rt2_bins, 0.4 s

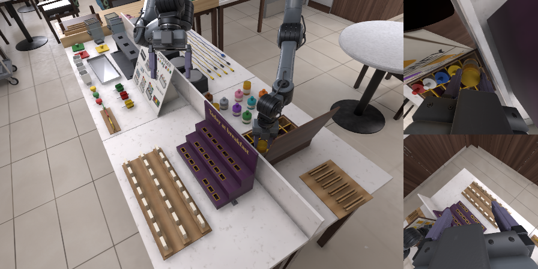R 571 -180 508, 65 0 -76, 0 -100 0, 94. L 519 137 135, 0 0 -100, -7 -100 0, 42. Base. Camera 1192 -8 922, -67 -10 -73, -8 99 -6

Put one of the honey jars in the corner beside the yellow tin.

0 128 128 128 128 128 128 0 128 129 107 128 128 128 169 128 128 128
